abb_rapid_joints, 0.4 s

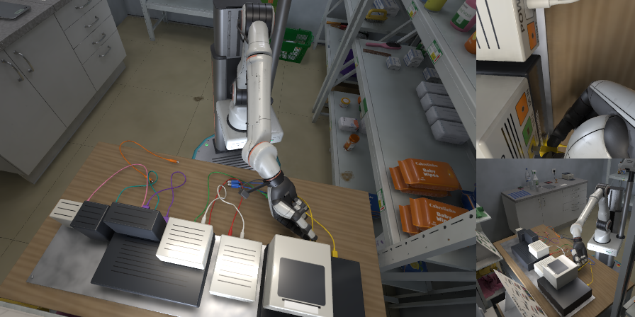R joints 11 8 116 54 42 83, 722 25 108, 87 49 -7, -10 4 -99, 0, tips 21 52 177, 23 80 178, 9 64 89, -15 61 79, -31 60 72. Torso joints 343. Base. Camera 866 -269 810, -54 18 -82, 23 97 5
MoveAbsJ [11.3,7.8,115.5,53.7,41.8,82.9], vmax, fine, tool0;
g_MoveTo 0.0;
Set_thumb [20.9,52.2,176.6];
Set_index [22.8,79.7,177.7];
Set_middle [9.5,64.0,89.3];
Set_ring [-14.7,61.1,79.3];
Set_little [-31.4,59.7,71.9];
Set_torso [342.6];
Set_base [0.0,0.0,0.0];

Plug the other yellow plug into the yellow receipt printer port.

MoveAbsJ [11.4,8.4,114.7,53.2,42.0,83.5], vmax, fine, tool0;
Set_thumb [23.1,68.3,171.6];
Set_index [25.4,64.3,172.1];
Set_middle [9.4,63.3,89.5];
Set_ring [-15.0,61.5,78.8];
Set_little [-30.8,59.6,71.9];
Set_base [0.1,-0.1,0.0];
